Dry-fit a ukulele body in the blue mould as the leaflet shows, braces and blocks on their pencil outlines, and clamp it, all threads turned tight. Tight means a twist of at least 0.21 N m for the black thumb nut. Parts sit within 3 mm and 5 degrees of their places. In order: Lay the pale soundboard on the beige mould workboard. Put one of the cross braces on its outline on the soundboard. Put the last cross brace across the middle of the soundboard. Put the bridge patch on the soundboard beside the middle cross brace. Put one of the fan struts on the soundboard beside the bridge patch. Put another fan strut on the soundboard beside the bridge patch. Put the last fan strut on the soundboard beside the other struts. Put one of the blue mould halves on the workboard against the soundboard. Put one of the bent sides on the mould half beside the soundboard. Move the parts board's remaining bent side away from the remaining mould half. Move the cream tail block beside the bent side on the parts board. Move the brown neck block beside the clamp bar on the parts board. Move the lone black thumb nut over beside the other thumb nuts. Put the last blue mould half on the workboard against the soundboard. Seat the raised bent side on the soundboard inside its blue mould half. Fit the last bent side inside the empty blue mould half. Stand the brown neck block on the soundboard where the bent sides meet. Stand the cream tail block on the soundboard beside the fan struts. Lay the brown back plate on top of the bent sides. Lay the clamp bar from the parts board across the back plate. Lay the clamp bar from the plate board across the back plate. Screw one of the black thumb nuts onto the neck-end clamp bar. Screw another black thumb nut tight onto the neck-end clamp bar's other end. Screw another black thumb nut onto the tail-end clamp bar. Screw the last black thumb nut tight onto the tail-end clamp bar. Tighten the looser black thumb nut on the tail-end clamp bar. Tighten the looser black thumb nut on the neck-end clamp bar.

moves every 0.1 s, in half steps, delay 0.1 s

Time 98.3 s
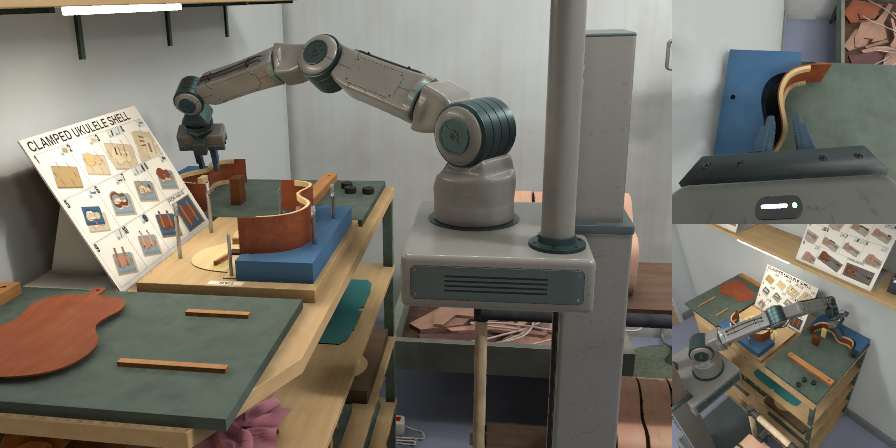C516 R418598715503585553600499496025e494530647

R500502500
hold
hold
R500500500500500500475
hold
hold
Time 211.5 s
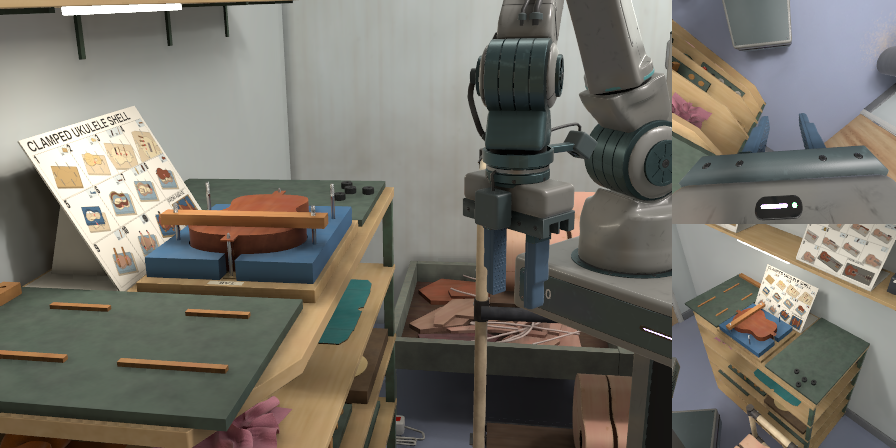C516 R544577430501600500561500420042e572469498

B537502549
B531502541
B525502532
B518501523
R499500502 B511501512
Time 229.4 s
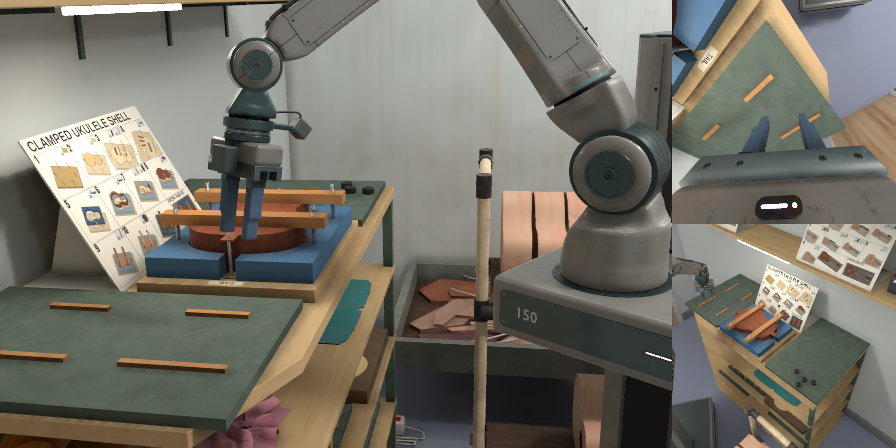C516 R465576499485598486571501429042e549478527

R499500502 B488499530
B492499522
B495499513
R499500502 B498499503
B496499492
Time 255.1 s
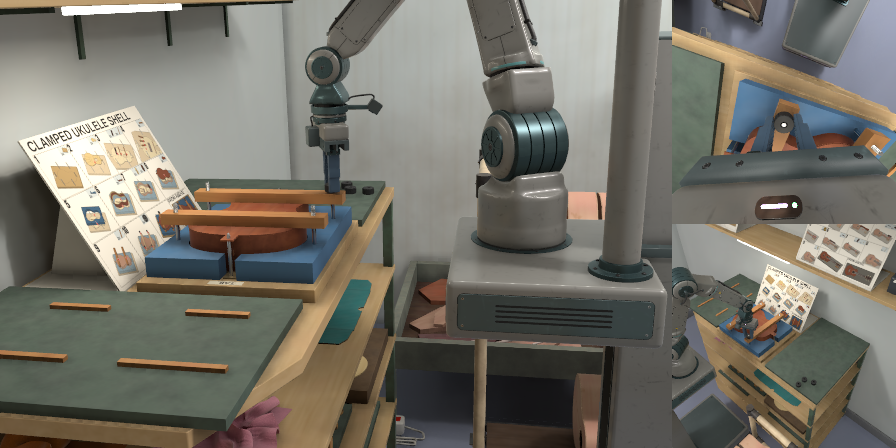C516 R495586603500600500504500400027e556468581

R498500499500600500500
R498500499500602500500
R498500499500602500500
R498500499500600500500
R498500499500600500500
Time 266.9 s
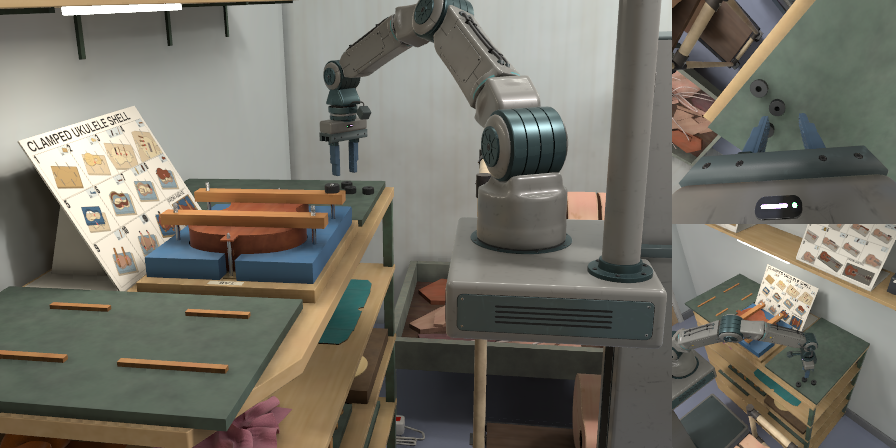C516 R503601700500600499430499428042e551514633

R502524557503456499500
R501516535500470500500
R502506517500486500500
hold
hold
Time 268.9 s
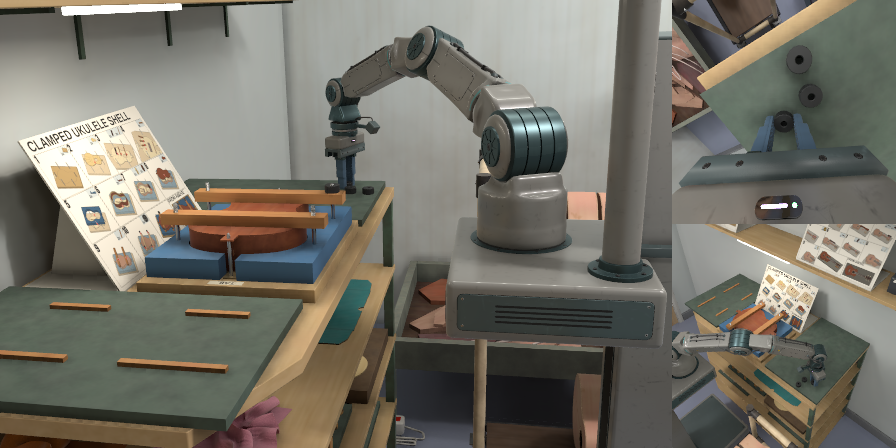C516 R504611709500600500445500417027e548527638

R500500500
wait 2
R498482496500498500500
R493462492500492500500
R479450472502474501500
R464452451500456500500
R454456436500442500500e503450479
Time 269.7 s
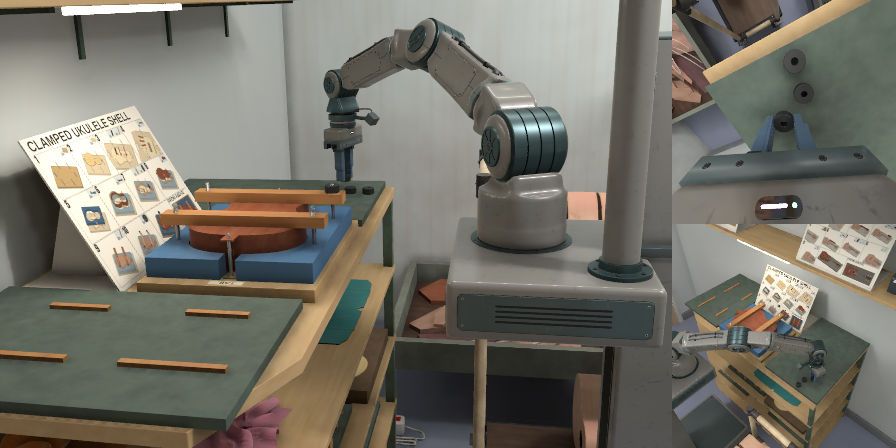C516 R500603705500600500457500410027e549519635

R447462428500434500500e503454479
R446464425500432500500e497458477
R445466424498432499500e492466477
R445466424498432499500e491470479
R445466427500432500500e491472479
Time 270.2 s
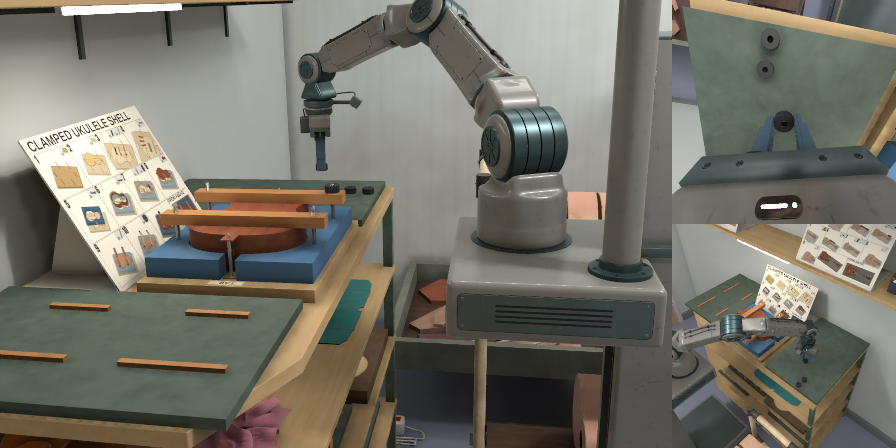C516 R485593685500600500518500402027e548508629

R445468427500432500500e489478480
R444470426500430500500
R445474424500430500500
R446474425500432500500
R446476425498434499500
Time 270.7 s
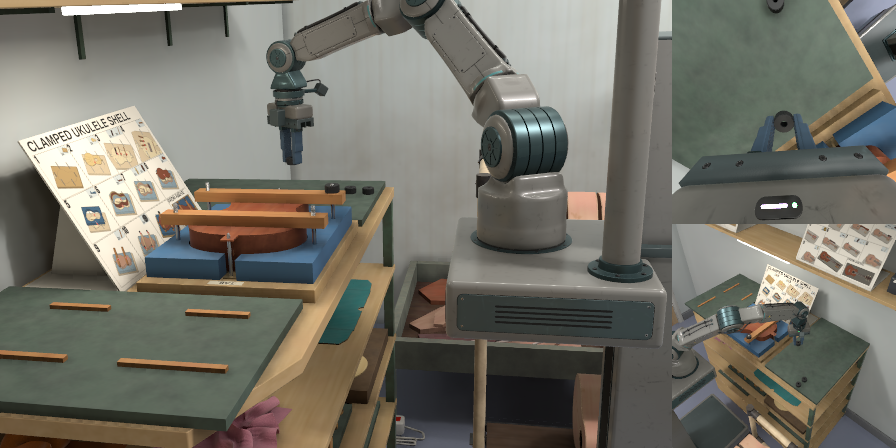C516 R470584665500600501575500434027e544502623

R444480426498432499500
R444484426499432502500
R446486425499432502500e476506493
R446486425500432500500e472510493
R445488427500432500500
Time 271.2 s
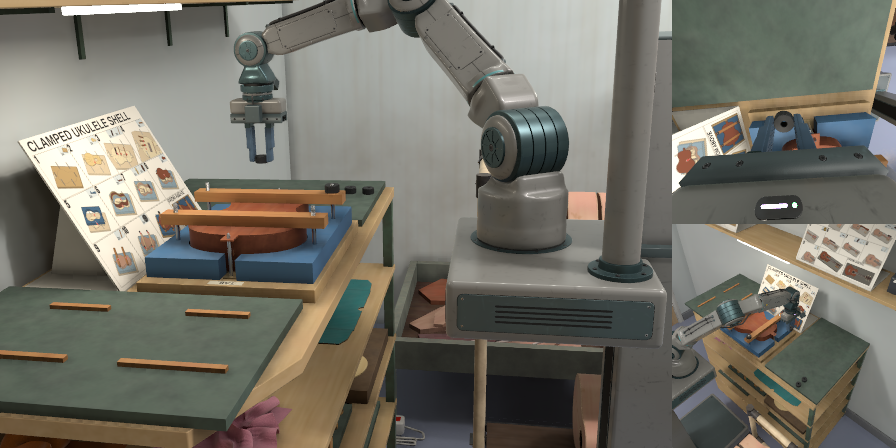C516 R455579644500600500600500493027e536503620

R444488426500432500500
R445488427500432500500
R445490427500432500500
R449492429500436500500
R456500440499446502500
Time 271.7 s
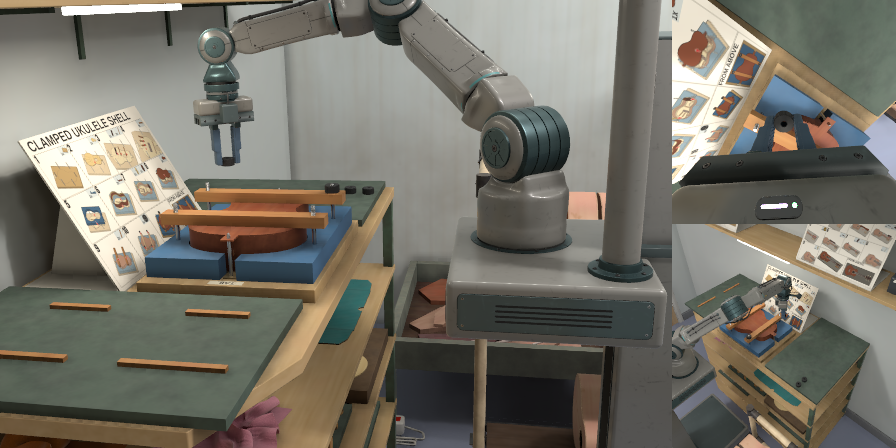C516 R439576624500600501583499555027e524506615

R468510456499460502500
R482520476500476500500e483520502
R492526491500490500500
R498518499
hold
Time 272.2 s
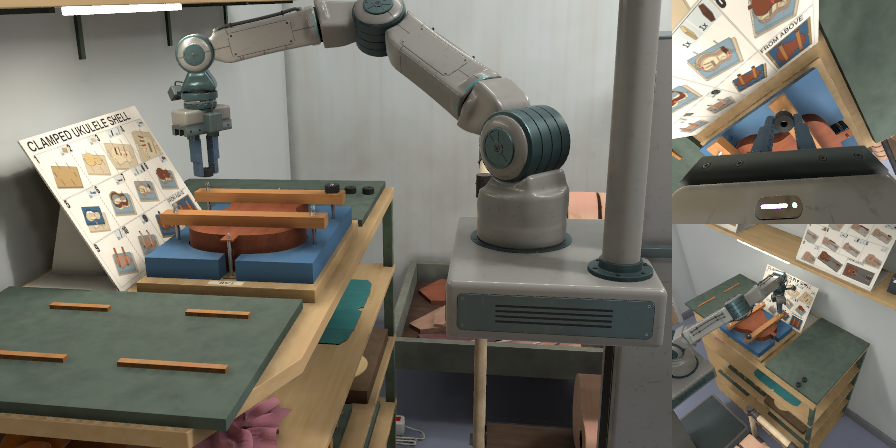C516 R433581616500600500566500575027e520511615

hold
hold
R501506498
R501512498
R500516500
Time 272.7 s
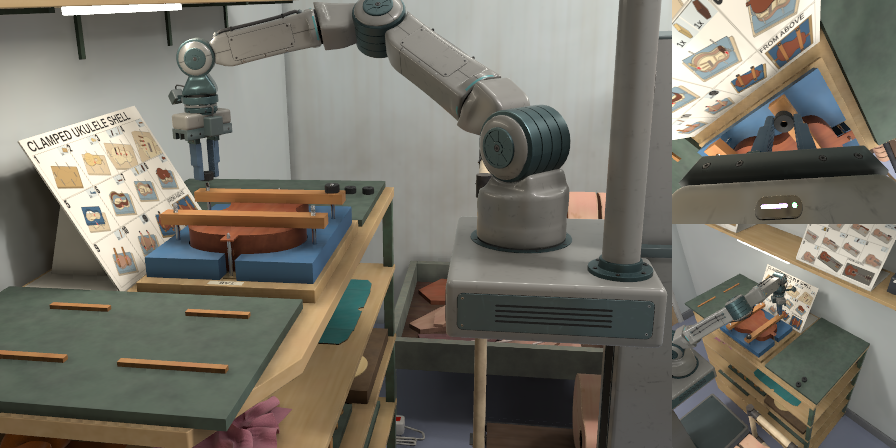C516 R433582616500600500566500575027e520511615

R500516500
R500516500
R502514501
R500508500
R500504500
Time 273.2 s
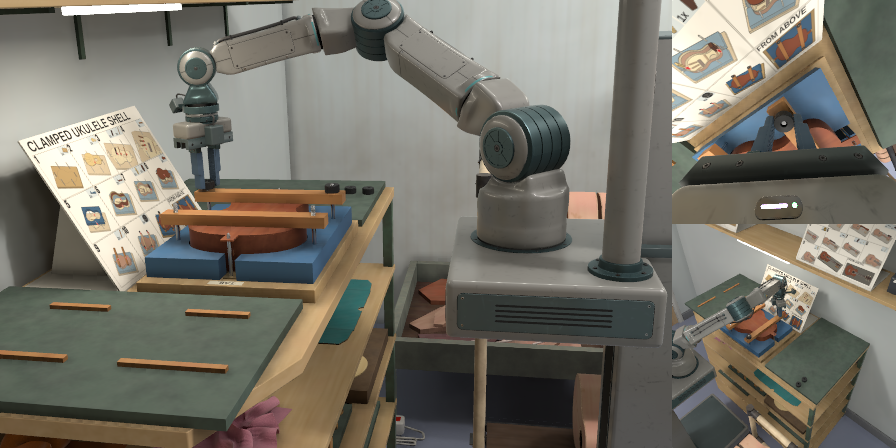C516 R433586616500600500566500575027e520512616

hold
hold
R500504500500544500500
R500504500500588500500
R500504500500606500500e498482483
R500504500500608500500
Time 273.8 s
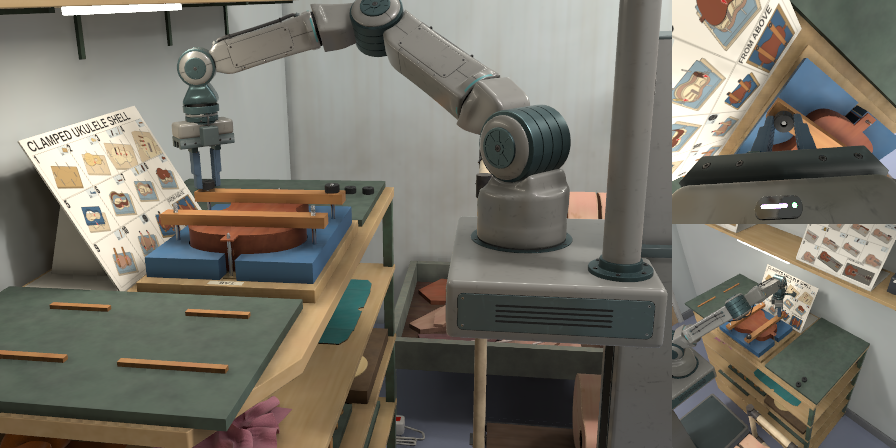C516 R433586616500600500595500532027e519509613

R500504500500608500500
R502504501500608500500
R502504501500608500500e497484482
R502504501500608500500
R503504499500608500500
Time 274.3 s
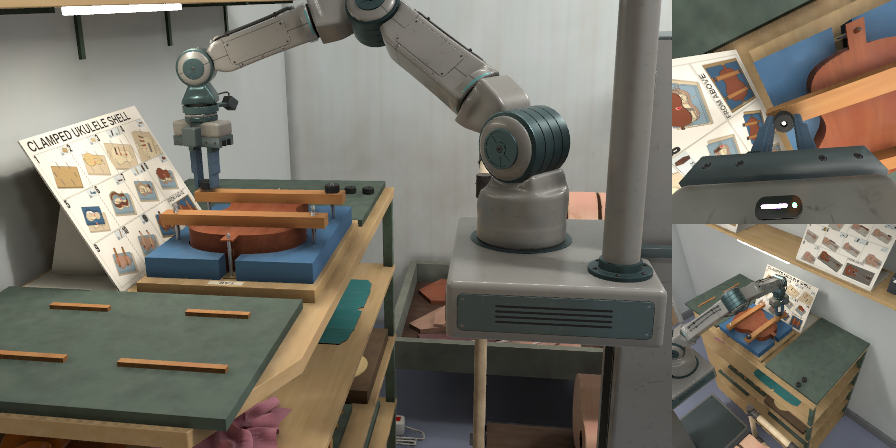C516 R433586616500600500578500437027e517504607

R503504499500608500500
R503504499500608500500e494486478
R503504499500608500500
R503504499500608500500
R504504498500608500500
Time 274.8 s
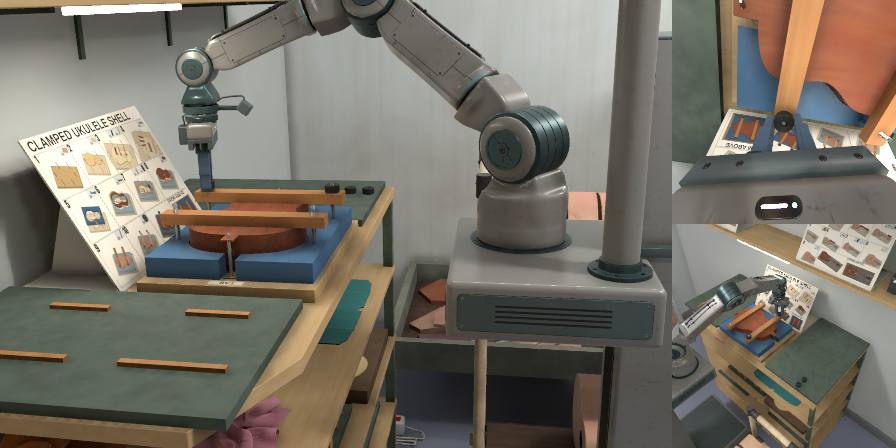C516 R433586616499600501488500401027e515500600

R504504498498608499500
R504504498498606499500e491492479
R504504498498606499500
R504502498498608499500
R502502497498608499500
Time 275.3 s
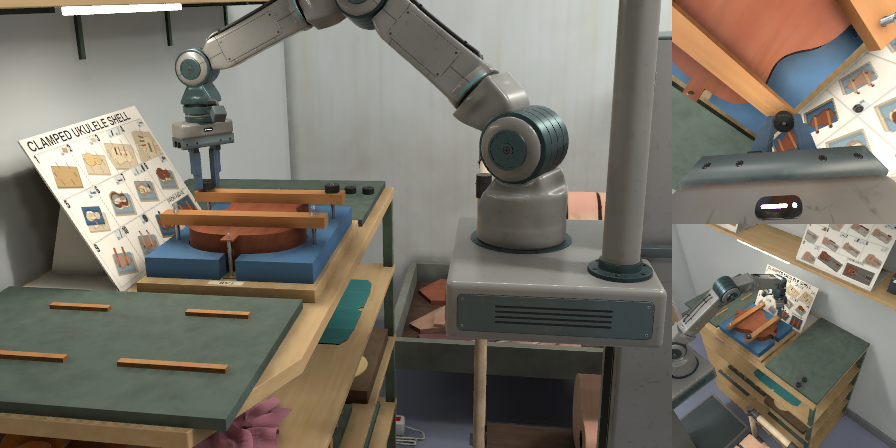C516 R433586617499600501414500448027e513498595

R502502497498608499500e491494479
R502502497499608502500
R502502497499608502500
R502502497498608499500
R500502496498608499500
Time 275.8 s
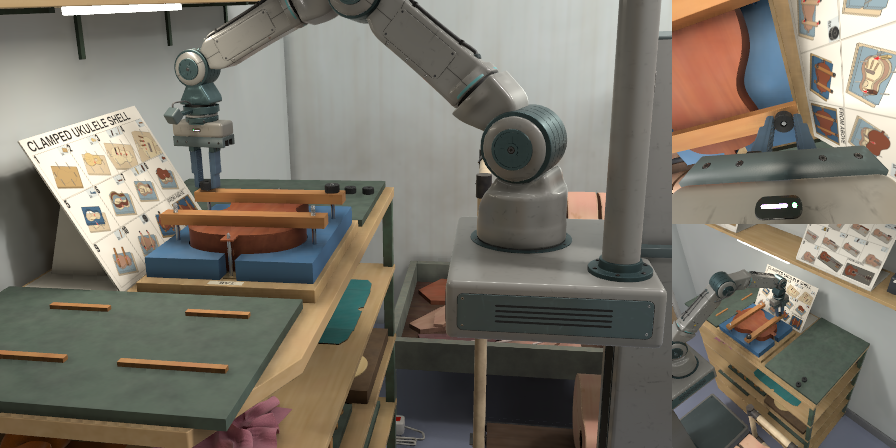C516 R433586617500600501416499554027e510495586

R500502496499608502500e491498479
R499502497500606500500
R499502497500606500500
R499502497500600500510
R499502497500562500500
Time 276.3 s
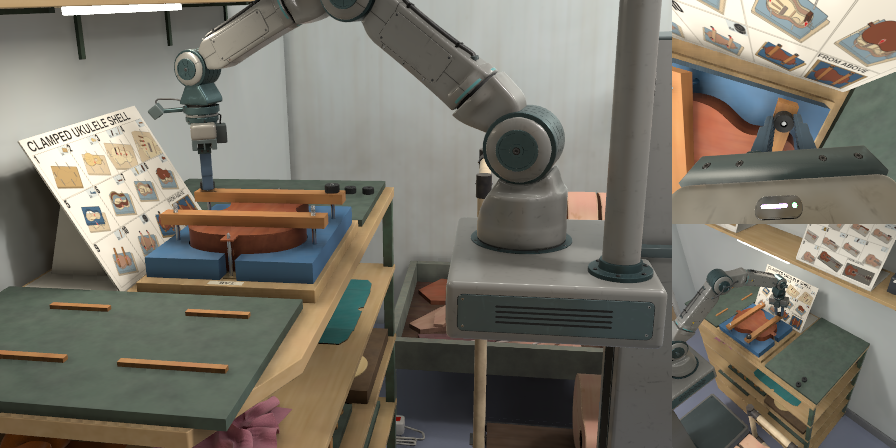C516 R433586616500600500499500600037e507495580

R500502500500522500500
hold
hold
hold
R500500500500456500500
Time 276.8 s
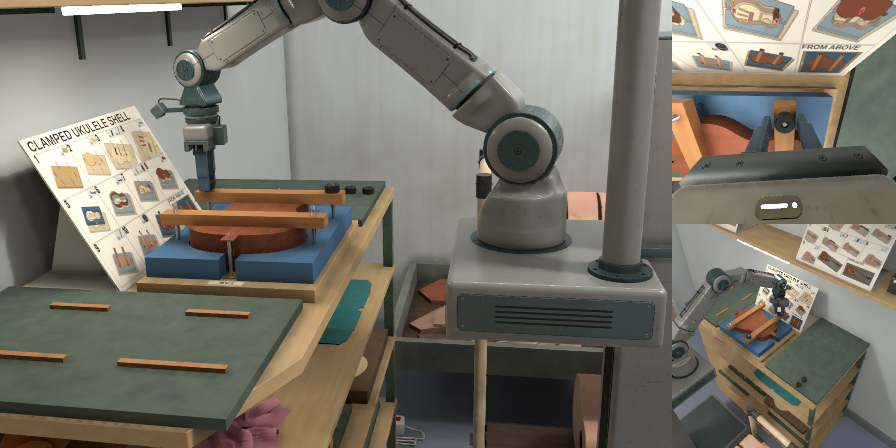C516 R433586616500600500509500600037e506495579

R500500500500412500500
R500498500500396500500e513498529
R500498500500396500500
R500500500500396500500
R500502500500396500500
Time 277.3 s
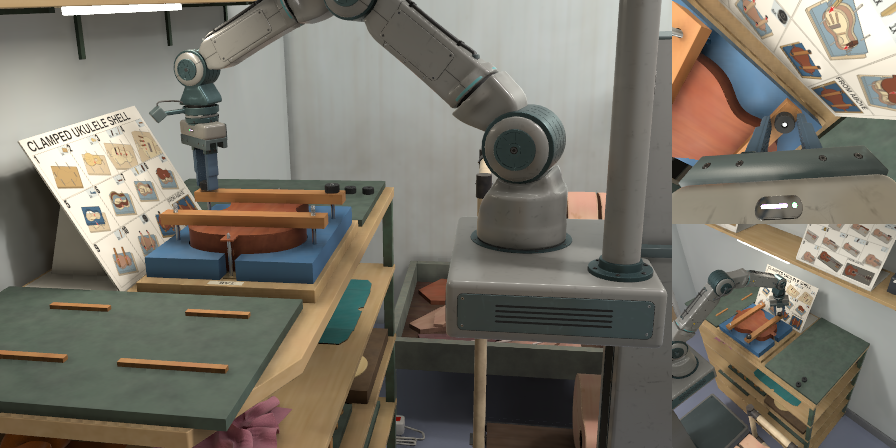C516 R433586616500600501426499567037e509495585

R500500500500396500500
R502500501500396500500
R502500501500396500500e512506530
R500500500500396500500
R500498500500396500500
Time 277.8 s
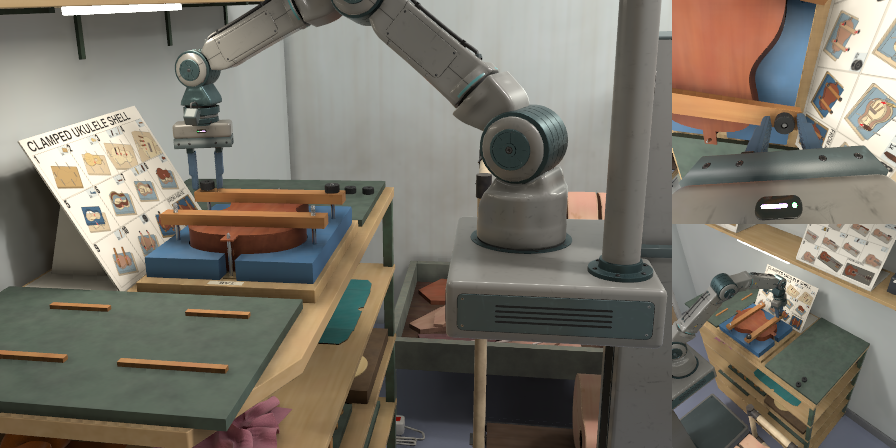C516 R433586616499600501403500475037e513497592

R501500498501396498500
R501500498501396498500
R500500500500396500500e510514531
R499500502500396500500
R499500502500396500500
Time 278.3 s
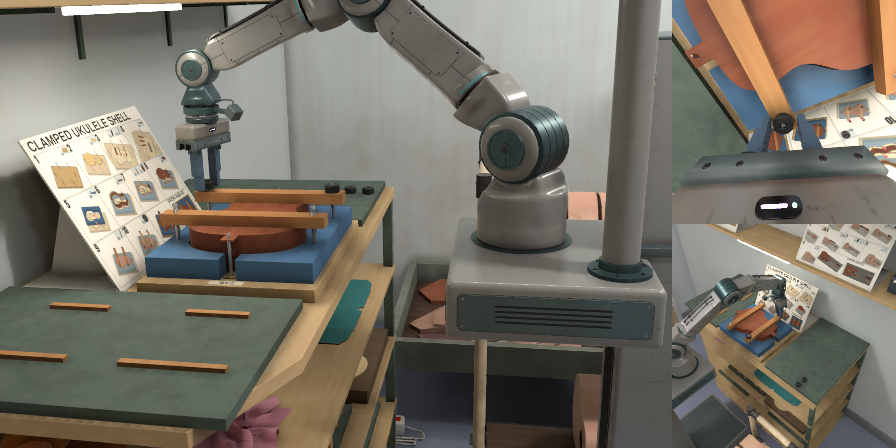C516 R433586616499600501468501405037e515499599

R498500499500396500500
R501500498501396498500
R502500501501396498500e507516527
R500500500500396500500
R501500503500398500500
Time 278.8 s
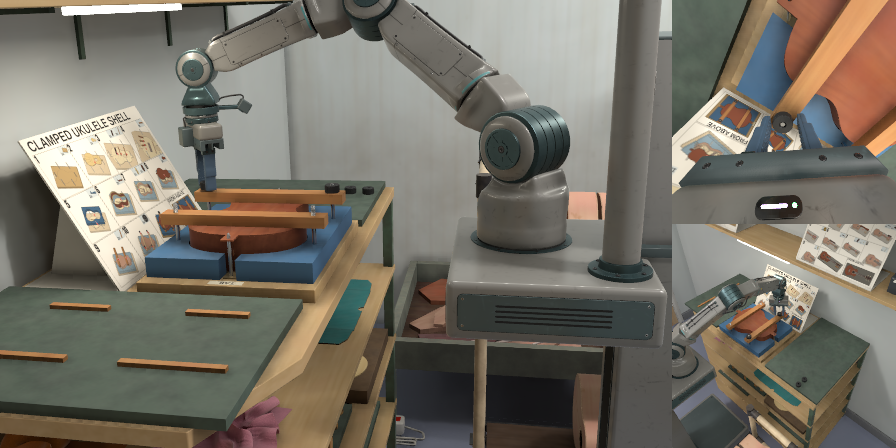C516 R433586616500600501562501421037e517503606

R500500500500396500500
R499500497500396500500
R500500500500396500500e507522525
R500500500500396500500
R502500501501396498500
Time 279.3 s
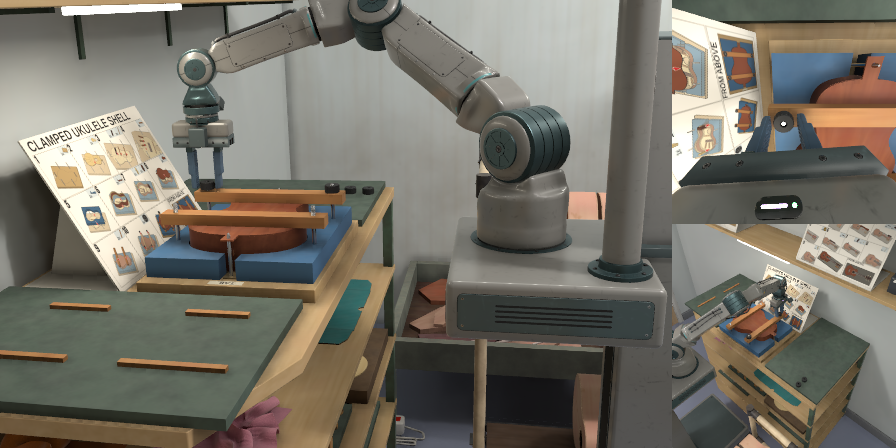C516 R433586616500600500600500508037e519508612

R500500500500396500500
R500500500500396500500e506522522
R500500500500396500500
R500500500500404500500
R500500500500440500500
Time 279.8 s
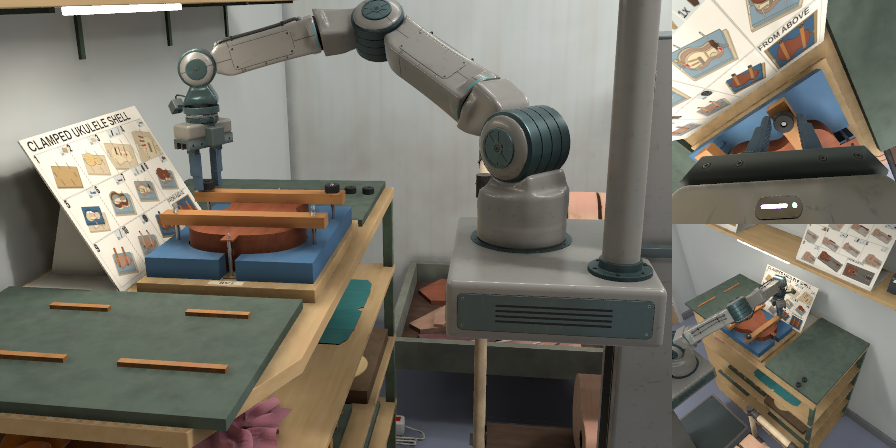C516 R433586616500600500556500583037e520513616

hold
hold
hold
R500500500500500500486
hold
hold
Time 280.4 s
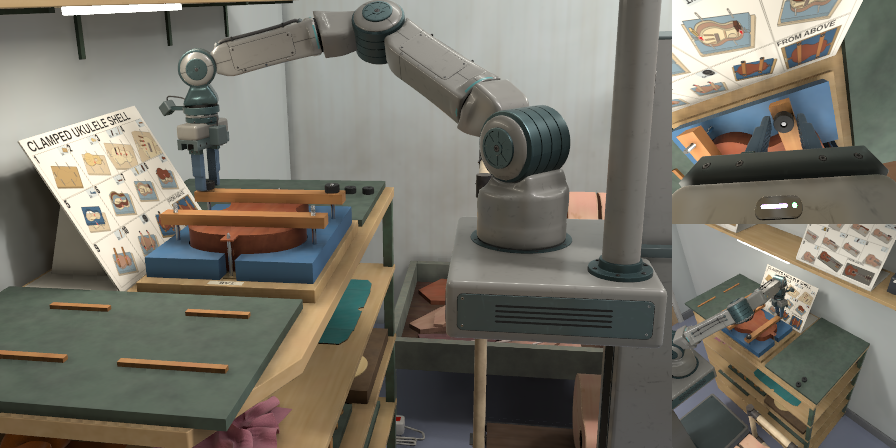C516 R433586616500600500541500591027e520514617

hold
R500500500500524500500
R500500500500566500500e500490493
R500500500500594500500
R500500500500604500500
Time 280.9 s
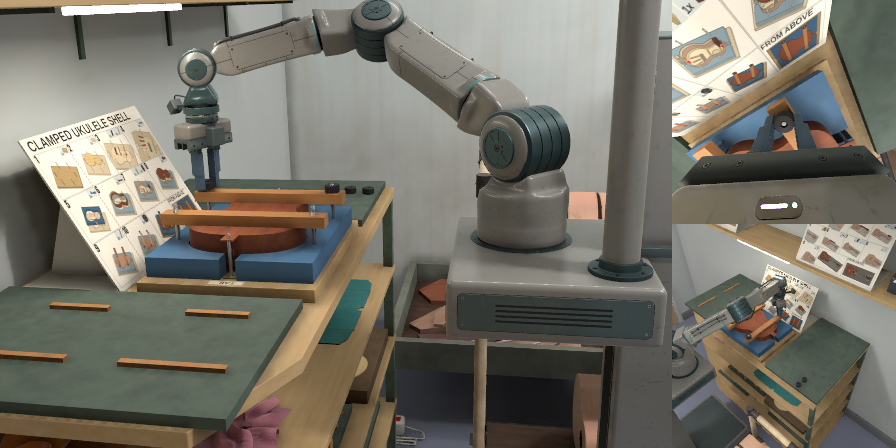C516 R433586616500600500568500573027e520513616

R500500500500604500500
R500500500500604500500e498482483
R500500500500604500500
R500500500500604500500
R502500501500604500500
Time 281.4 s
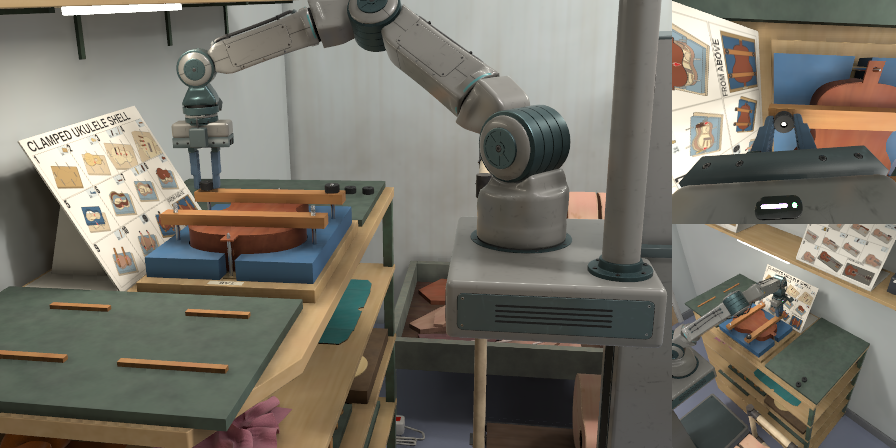C516 R433586616500600500596500473027e518506610

R503500499500604500500e497484482
R503500499500604500500
R503500499500604500500
R503500499500604500500
R503500499500604500500
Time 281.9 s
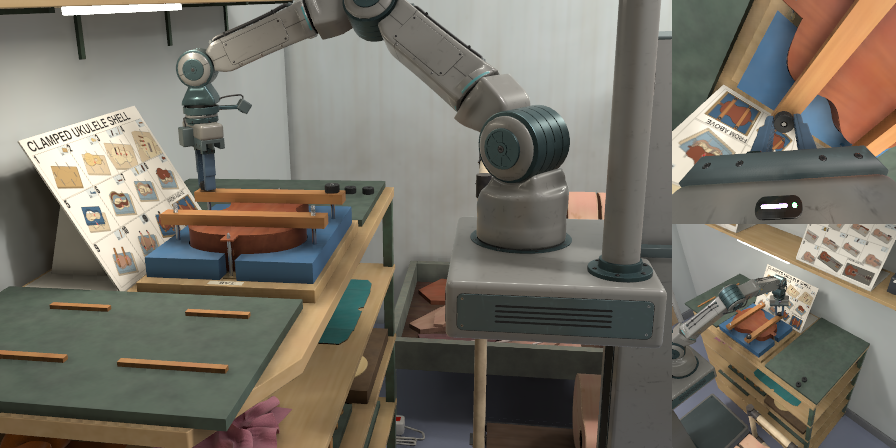C516 R433586616499600500531500405027e516501603

R503500499501604498500e491490479
R503500499501604498500
R504500498500604500500
R504500498500604500500
R504500498498604499500
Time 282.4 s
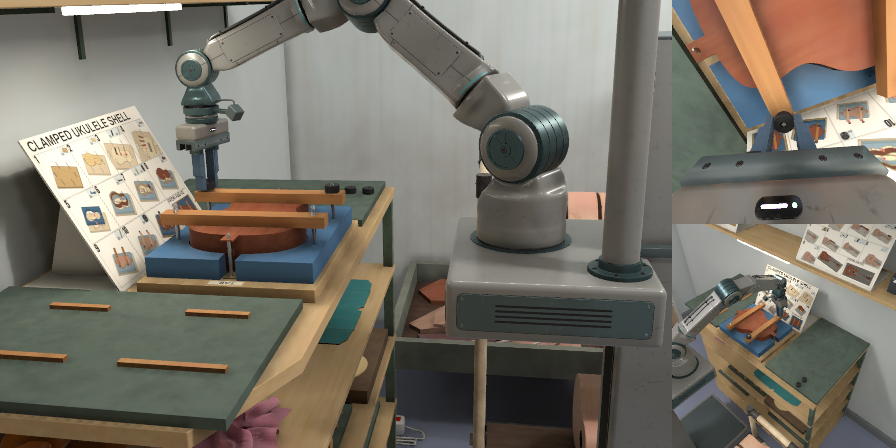C516 R433586616499600501437500422027e514498597

R502500497498604499500
R502500497498604499500e491494479
R502500497500604500500
R502500497500604500500
R502500497500604500500
